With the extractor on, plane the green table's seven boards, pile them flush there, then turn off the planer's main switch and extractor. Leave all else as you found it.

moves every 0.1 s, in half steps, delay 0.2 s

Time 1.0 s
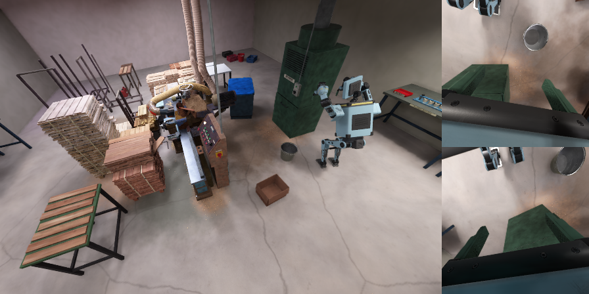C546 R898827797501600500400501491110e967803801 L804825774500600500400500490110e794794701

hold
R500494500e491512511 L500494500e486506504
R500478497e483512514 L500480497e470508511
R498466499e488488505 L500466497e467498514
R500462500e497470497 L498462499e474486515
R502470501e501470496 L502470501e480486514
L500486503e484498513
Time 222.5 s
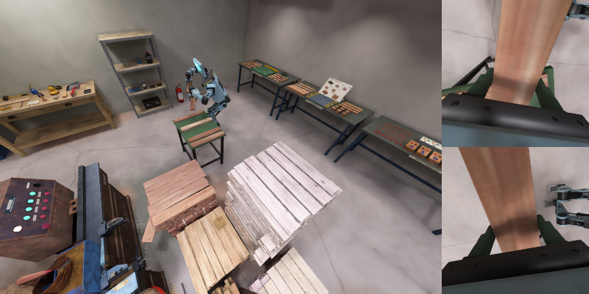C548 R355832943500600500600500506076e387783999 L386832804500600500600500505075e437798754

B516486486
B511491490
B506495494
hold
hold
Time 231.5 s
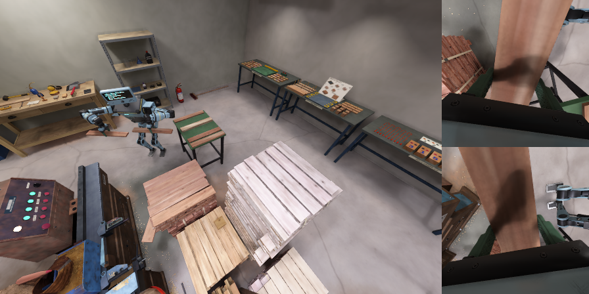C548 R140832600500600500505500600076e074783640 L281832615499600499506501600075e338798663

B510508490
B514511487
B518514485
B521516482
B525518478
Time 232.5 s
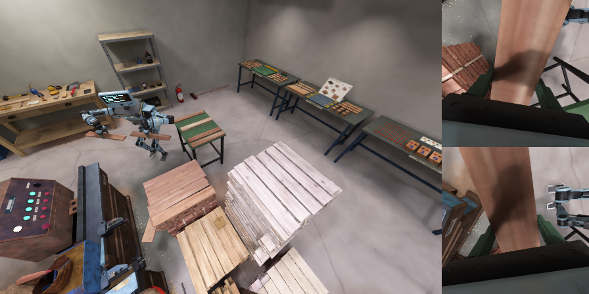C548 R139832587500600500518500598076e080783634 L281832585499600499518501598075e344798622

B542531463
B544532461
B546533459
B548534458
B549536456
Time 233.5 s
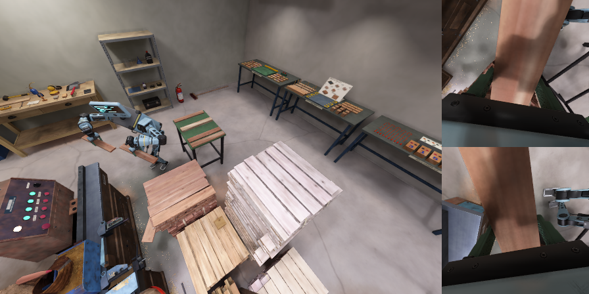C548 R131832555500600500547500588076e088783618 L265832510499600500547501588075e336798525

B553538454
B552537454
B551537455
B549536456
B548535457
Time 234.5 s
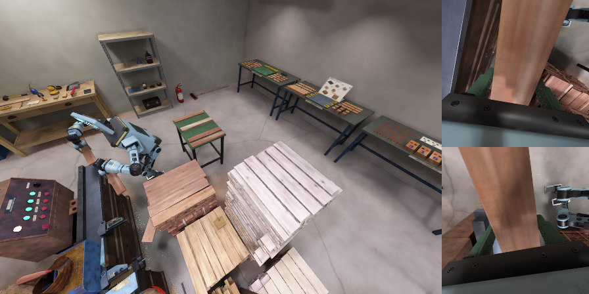C548 R111832525500600500573500568076e092783599 L224832439499600500573500568075e296798431

B535526469
B532524471
B529522474
B526520477
B523517480
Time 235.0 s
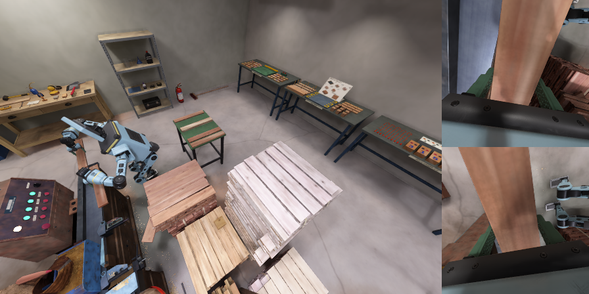C548 R102832517500600500581500559076e092783592 L204832418499600500581500559075e275798402

B519514483
B515512486
B511509490
B508506493
B504503496
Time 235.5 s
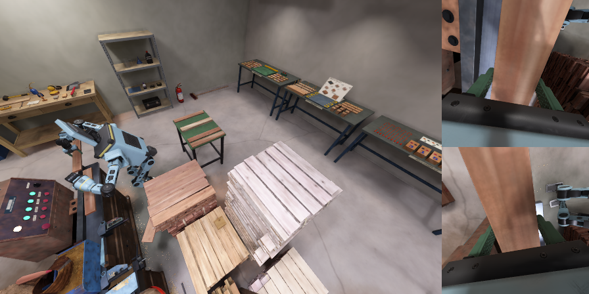C548 R097832512500600500584500554076e091783589 L191832407499600500584500554075e263798388

hold
hold
hold
hold
hold
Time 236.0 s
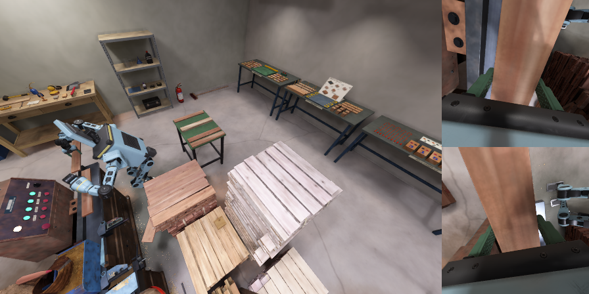C548 R096832512500600500585500553076e091783588 L190832405499600500585501553075e262798386

hold
hold
hold
L496522485
L494548469
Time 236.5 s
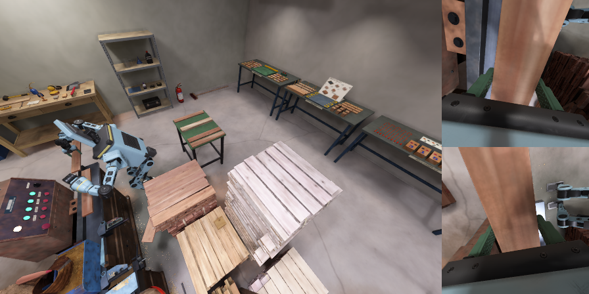C548 R096832512500600500585500553076e091783588 L189832405499600500585501553075e262798386

L490570454
L490582447500500500500
L490584447
L491578452
L495562466
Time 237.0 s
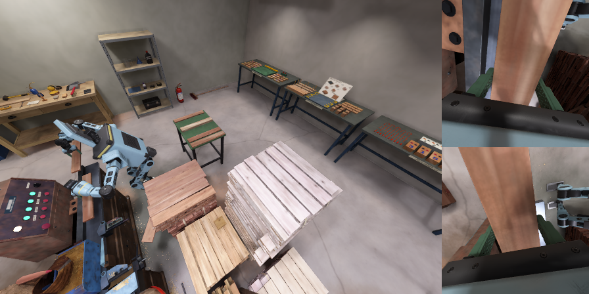C548 R096832512500600500585500553076e091783588 L187849395500600501585500552075e264802387

L495546481
L497536492
L498532497
L500532500
L500532500
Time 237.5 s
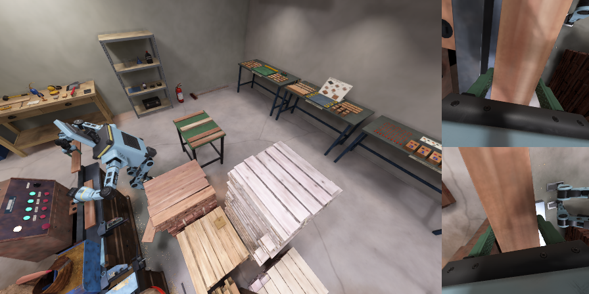C548 R096832512500600500585500553076e091783588 L186864389500600500585500553075e263805387

L500534500
L500532500
L500532500
L500530500
L501518502
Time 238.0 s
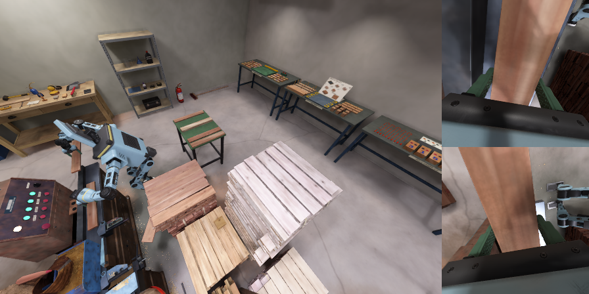C548 R096832512500600500585500553076e091783588 L186873388500600500585500552075e263807387

L501506502500500500510
hold
hold
hold
L501496502
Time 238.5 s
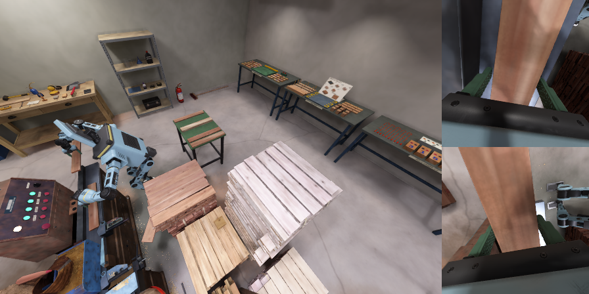C548 R096832512500600500585500553076e091783588 L186877389500600500585500552085e262808387

L503482508
L505468516
L505462519
L503464518
L503478510
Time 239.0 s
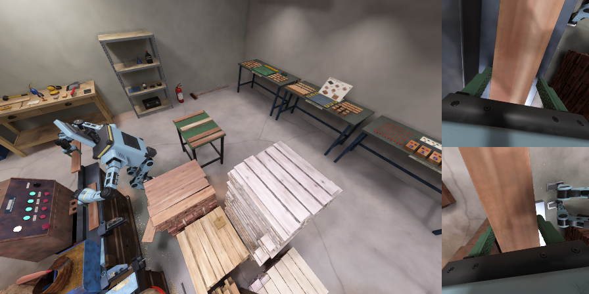C548 R096832512500600500585500553076e091783588 L187872391500600500585500553086e264807387

hold
hold
L500500500500500500460
L500500500500500500460
L500500500500500500460
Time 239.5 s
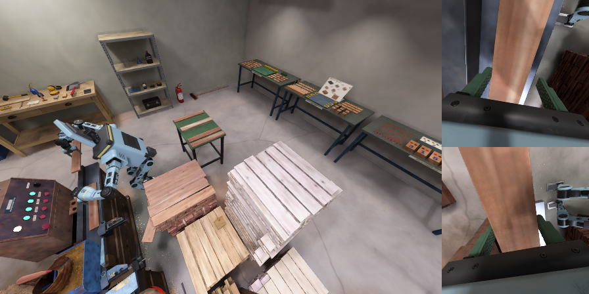C548 R096832512500600500585500553076e091783588 L187868393500600500585500553085e264806387

L500500500500500500460
L500500500500500500473
hold
hold
hold
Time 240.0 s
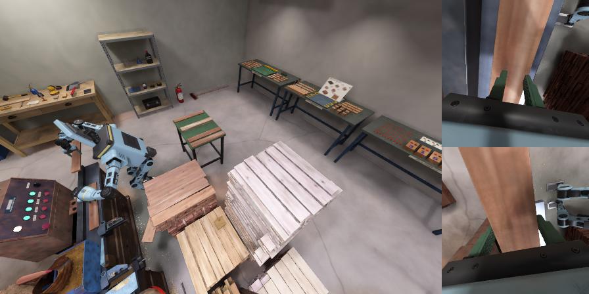C548 R096832512500600500585500553076e091783588 L187868393500600500585500553026e264806387

hold
hold
R515508483 L501510502
R535518466 L501520502
R550526450 L503526500e497500500
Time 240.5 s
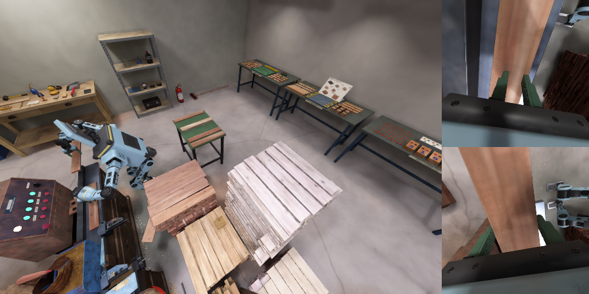C548 R096832512500600500585500553076e091783587 L187868393500600500585500553026e264806387

R558530441 L503524500e497500500
R563534437 Le500500500
R565536433 L500510497
R564536432 L496510478
R562534433500500500500e510504414 L492510456
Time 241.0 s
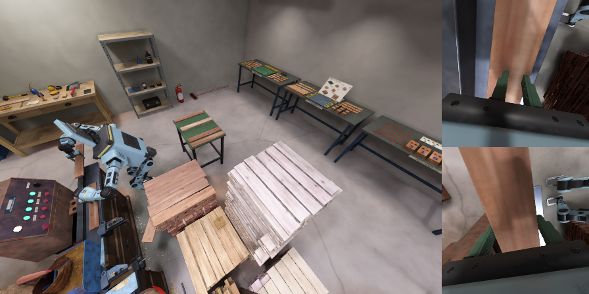C548 R111841497500600500585500553076e090785568 L188872393500600500585500553026e264806387

R562534433 L492510446
R562532436 L493510445
R563534437 L499510443
R558532438 L509510436
R547526449 L528510421
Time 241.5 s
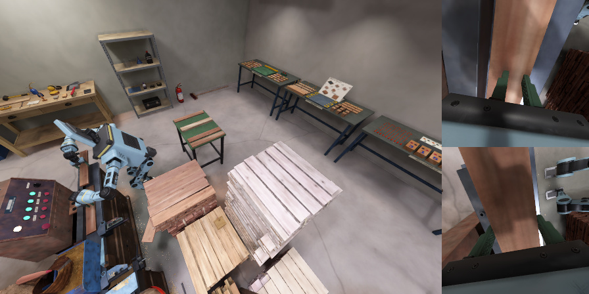C548 R128850479500600500585500552076e094788545 L185872382500600500585500552025e262807387

R535518463e520502457 L543510412
R517508479e510500480 L547510406
Re504502492 L544510409
L537510419
L526510435
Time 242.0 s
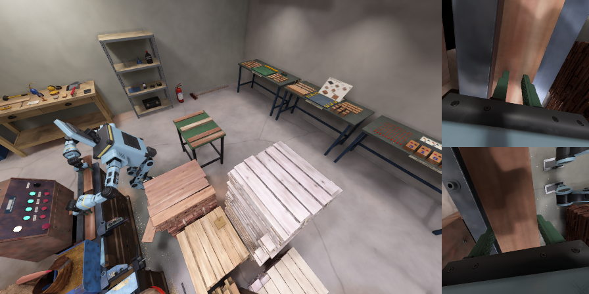C548 R137856469500600500585500553076e098791534 L195872361500600500585500553024e266805388

L514510462
hold
hold
hold
hold
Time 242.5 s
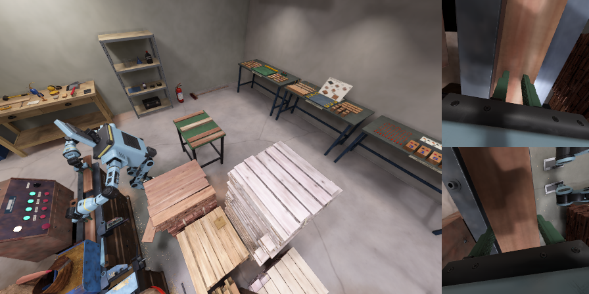C548 R137856470500600500585500553076e098791535 L201872351500600500585500553024e267805388

hold
R498518497 L508510474
R498534497503502500500 L522510450
R500540497 L531510439
R500536497 L531512439
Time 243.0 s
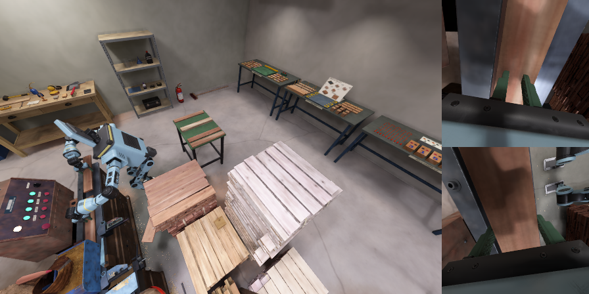C548 R137858470500600500585500553076e098793534 L202872348500600500585500553024e267806388

R500536497e500514497 L531512439e486498495
R500536497e502512496 L533512435
R500536497500500500500 L534512436
R499536498 L538506444
R500534500 L522476466501502502500
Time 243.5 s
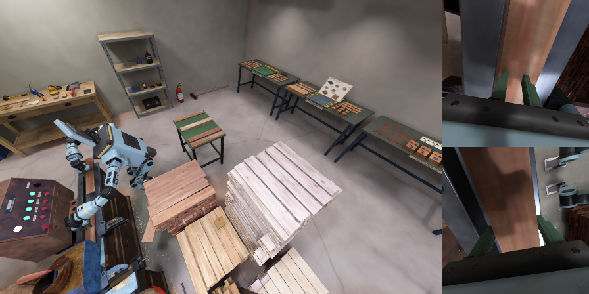C548 R137868469500600501585500552076e098798533 L211872332500600500585500553026e263805387

R500530500 L504446495
R500518500 L484438532
R501506502500500500510 L468456570
L456476591
L453490596
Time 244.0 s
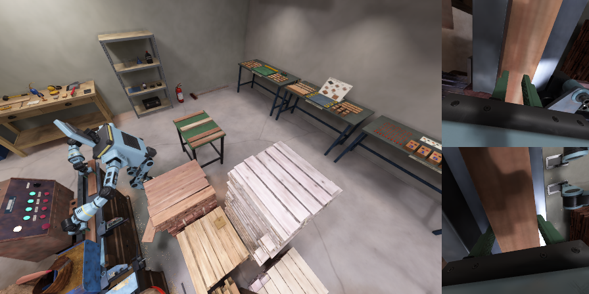C548 R137876469500600500585500552076e099802532 L213863330500600500586500552026e266803388

R497502500 L451498600
L451498600
L449496602502500499500
R498496501 L449498602
R498472501 L449498602
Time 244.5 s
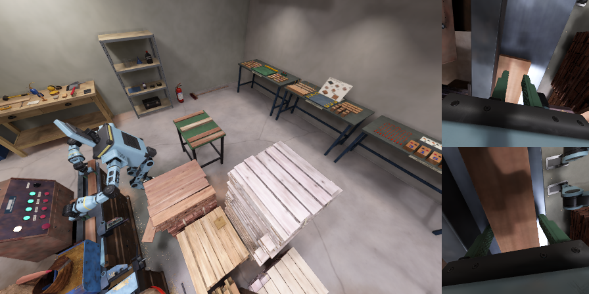C548 R137876469500600501585500552085e099802532 L200860356500600499585501552026e270802389

R500442500 L451498600
R497414502e496450511 L454496601
R491404512e495440519 L452498599e459500486
R474410532 L451496600e446502486
R457426556 L451496600e439510486
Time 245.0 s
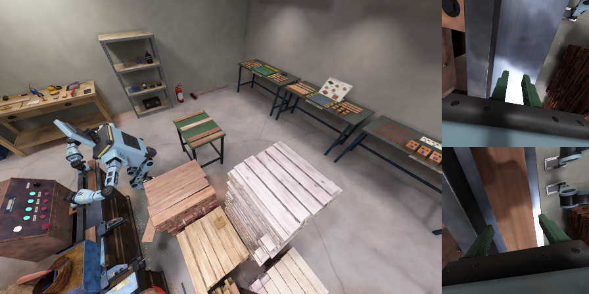C548 R136862470500600501585500552086e097792535 L187859384500600500585500552026e263804387

R443444571 L451498600e432512486
R441456578 L450498599500500500500e419512489
R438462580 L452496599e416510491
R440462576 L451496600e405508497
R451470565 L452498599
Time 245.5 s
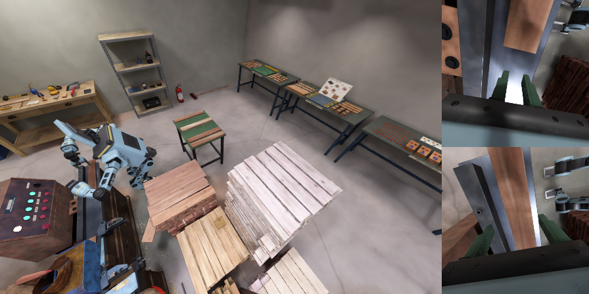C548 R123845486500600501585500552086e091784558 L173858411500600500586500552026e243806383

R465478547 L453498594
R481488525 L461498577
L471498557
L485498529
L496500508
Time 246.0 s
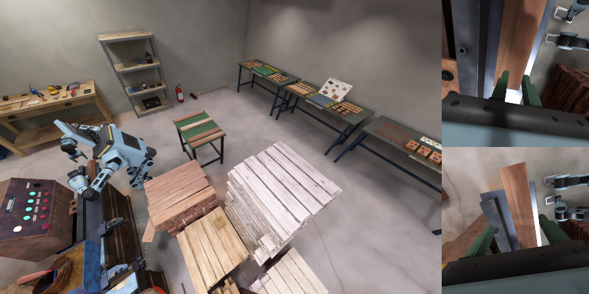C548 R114839499500600501585500552086e090783572 L161857435500600500585500552026e219809386

hold
hold
hold
hold
hold
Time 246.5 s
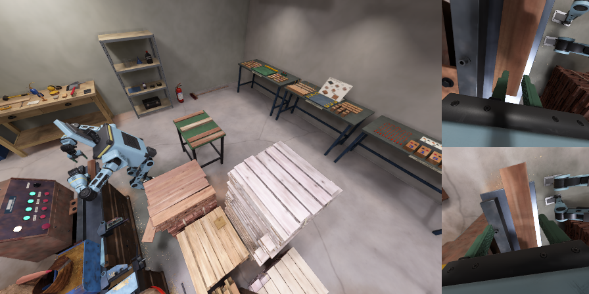C548 R114839499500600501585500552086e090783571 L160857437500600500585500552026e218809386

R501500502
hold
hold
hold
R497498502500502500524 L498500504
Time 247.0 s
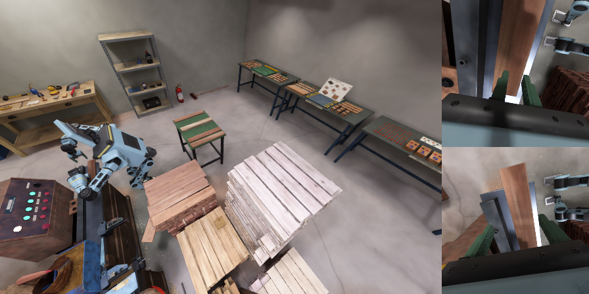C548 R114839499500600501585500552086e090783572 L160857437500600500585500552026e218809386

R490486510500508500500 L485506527
R480474520500518500500 L467512553e437504520
R469462531500526500500 L453516576
R463454538498532501500 L444516588
R463450541498534501500 L443520594
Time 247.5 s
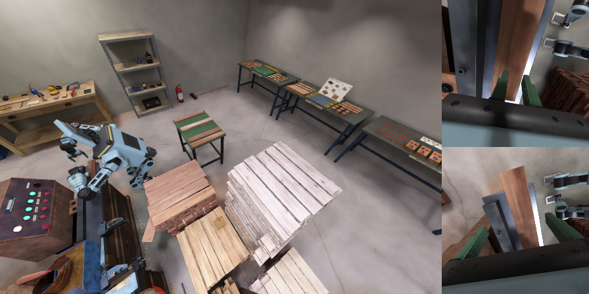C548 R111835502500600501590500544110e090781577 L156859444500600500585500552026e206810390

R462448539500534500500 L443520594
R462448539500532500500e513480543 L441520595
R463452538500532500500e513480538 L443518591
R470462530500526500500e511484532 L454516575500500500500
R479472521500518500500e507492520 L467510555
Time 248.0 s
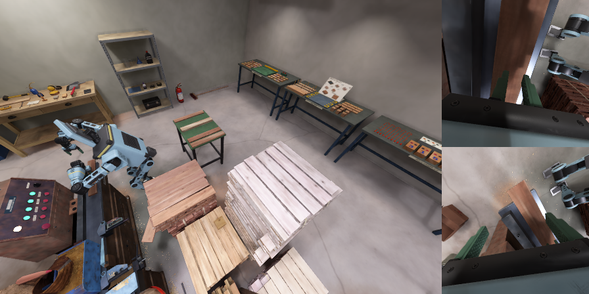C548 R101821513500600500599500515110e093776590 L140864470500600500585500552026e181815408

R490484510500510500500 L482506529
hold
R500500500 L500500500
hold
hold
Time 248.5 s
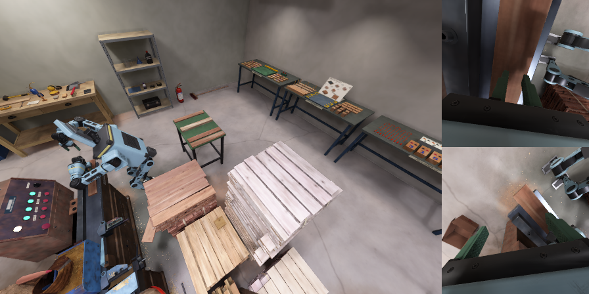C548 R097816517500600500600500502110e094775592 L134866479500600500585500552026e175816414

hold
R500494497495508504500 L500514500
R501486494490516507500 L500528500
R500478493486522508500 L500534500
R498476491483526508500 L500530500
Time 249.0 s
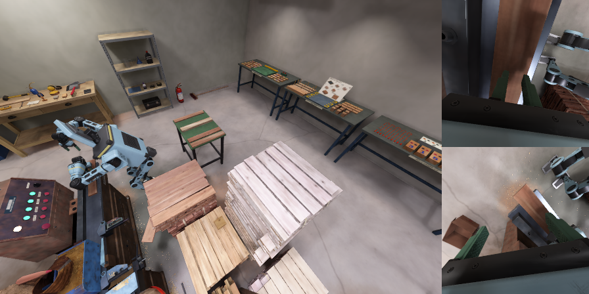C548 R097815517498600497600502498110e095775594 L134868480500600500585500552026e175818415

R498474491482528509500 L500520500
R498474491482528509500 L500512497
R497474492483530511500 L497512480502500499500
R496474491483530511500 L494512459
R497472490482528509500 L492512446
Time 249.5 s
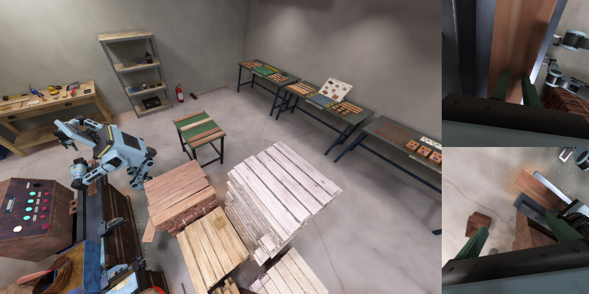C548 R097808515488598484596507473110e097773598 L134872479500600500586500552025e176819414

R497472492482528509500e503500508 L493512445502498499500e527494469
R497472492482528509500e501500502 L499512443
R496474491482528509500 L508512438
R496472491483528511500e501496502 L524512429
R497472492483528511500e498502494 L536512412
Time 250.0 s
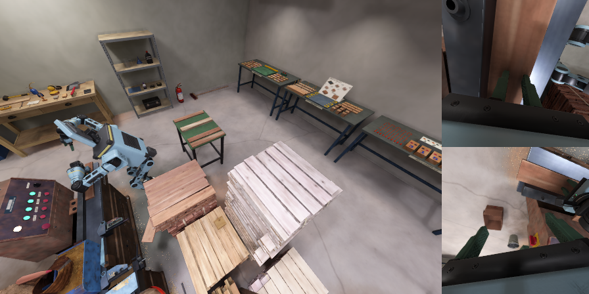C548 R096801513473592473584509447110e098772600 L133872466500600501585500552024e184817406

R496474491483528511500 L543514404
R494474492482530509500 L546514405
R494472492482528509500 L544514406
R494474492484526509500 L546514405
R495480494488522507500 L544514403
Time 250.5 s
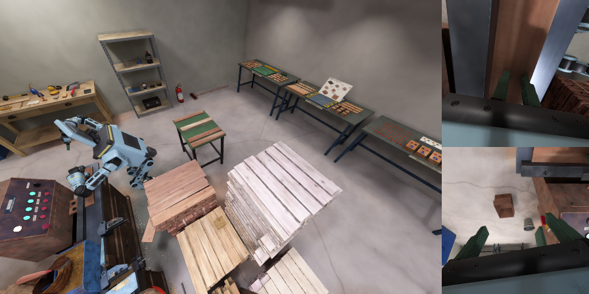C548 R096793511457584467566504425110e098770599 L144872446500600501585499552023e204816392

R495486494491516504500 L544514403
R496494495495508504500 L544514403e589484475
L546514405498498501500
L546514405
L546514405
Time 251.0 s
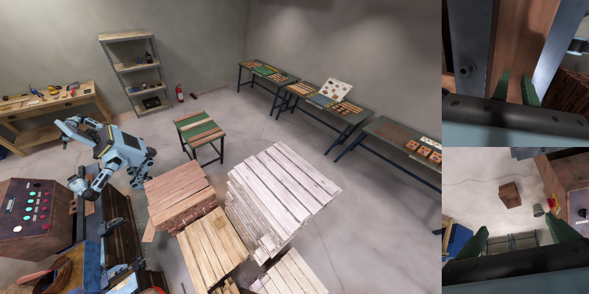C548 R095789511447578467554501416110e098768598 L158872424500600501585499552024e227812385

L546514405
L546516405
L546516405
L549516402
L549516402
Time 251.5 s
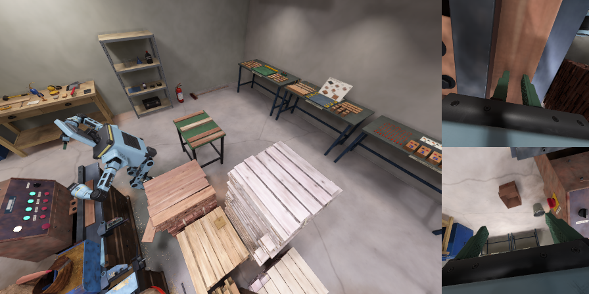C548 R095789511448578467554501416110e098768598 L171872402500600501585500552023e248809384

L547516404
L547516404
L548516401
L547516404
L545516408
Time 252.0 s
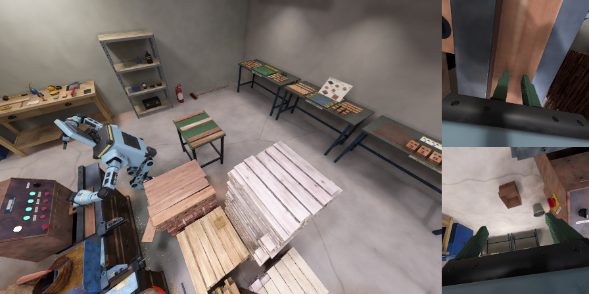C548 R095789511448578467554501416110e098768598 L185872379500600501585500553023e261806386

L544516409
L545516408498500501500
L538518418
L526518438
L511516464
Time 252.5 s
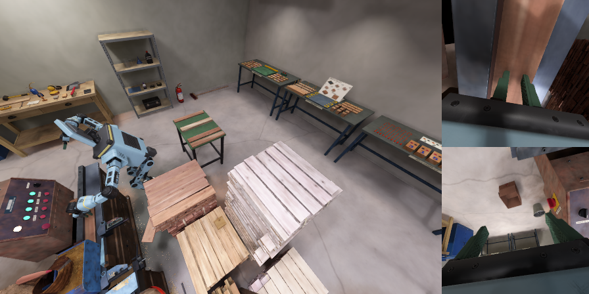C548 R095789511448578467554501416110e098768598 L198872357500600501585500553023e267805388

hold
hold
hold
hold
hold
